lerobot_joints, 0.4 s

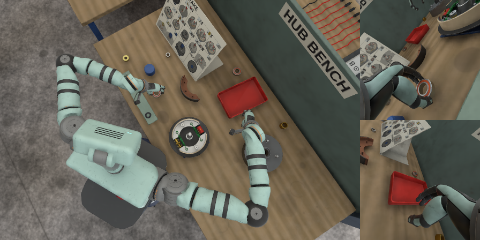R joints 64 101 -57 113 100 -53 38, 508 -375 141, -1 0 -100, 98 22 -1, 35, tips 13 16 105, 20 64 105, 5 63 106. L joints 78 63 -76 127 69 -61 63, 443 84 49, 0 0 -100, -70 72 0, 41, tips 13 -13 105, 21 -67 105, 5 -67 105. Torso joints 200. Base. Camera 177 -212 1235, 16 9 -98, 49 -87 0
{"right_j1.pos": 63.6, "right_j2.pos": 100.8, "right_j3.pos": -56.9, "right_j4.pos": 112.8, "right_j5.pos": 99.9, "right_j6.pos": -53.0, "right_j7.pos": 37.8, "right_grip.pos": 43, "right_thumb_x.pos": 12.9, "right_thumb_y.pos": 16.1, "right_thumb_z.pos": 104.7, "right_index_x.pos": 20.3, "right_index_y.pos": 63.5, "right_index_z.pos": 105.2, "right_middle_x.pos": 5.2, "right_middle_y.pos": 63.2, "right_middle_z.pos": 105.7, "left_j1.pos": 78.1, "left_j2.pos": 63.0, "left_j3.pos": -76.5, "left_j4.pos": 126.9, "left_j5.pos": 68.7, "left_j6.pos": -60.8, "left_j7.pos": 63.3, "left_grip.pos": 51, "left_thumb_x.pos": 12.8, "left_thumb_y.pos": -13.4, "left_thumb_z.pos": 104.6, "left_index_x.pos": 20.6, "left_index_y.pos": -67.0, "left_index_z.pos": 105.3, "left_middle_x.pos": 5.2, "left_middle_y.pos": -67.0, "left_middle_z.pos": 105.2, "t1.pos": 200.1, "forward.pos": 0.0, "left.pos": 0.0, "turn_left.pos": 0.0}

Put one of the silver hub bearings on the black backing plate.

{"right_j1.pos": 61.7, "right_j2.pos": 95.9, "right_j3.pos": -58.8, "right_j4.pos": 98.6, "right_j5.pos": 92.9, "right_j6.pos": -53.3, "right_j7.pos": 47.1, "right_grip.pos": 57, "right_thumb_x.pos": 12.9, "right_thumb_y.pos": 10.1, "right_thumb_z.pos": 104.6, "right_index_x.pos": 20.3, "right_index_y.pos": 69.1, "right_index_z.pos": 105.0, "right_middle_x.pos": 5.2, "right_middle_y.pos": 68.6, "right_middle_z.pos": 105.6, "left_j1.pos": 88.7, "left_j2.pos": 55.5, "left_j3.pos": -76.5, "left_j4.pos": 127.0, "left_j5.pos": 80.3, "left_j6.pos": -62.2, "left_j7.pos": 56.9, "left_grip.pos": 32, "left_thumb_x.pos": 14.5, "left_thumb_y.pos": -35.3, "left_thumb_z.pos": 99.4, "left_index_x.pos": 19.2, "left_index_y.pos": -55.3, "left_index_z.pos": 103.7, "left_middle_x.pos": 5.1, "left_middle_y.pos": -56.0, "left_middle_z.pos": 102.3, "t1.pos": 200.2, "forward.pos": 0.2, "left.pos": 0.0, "turn_left.pos": 0.0}
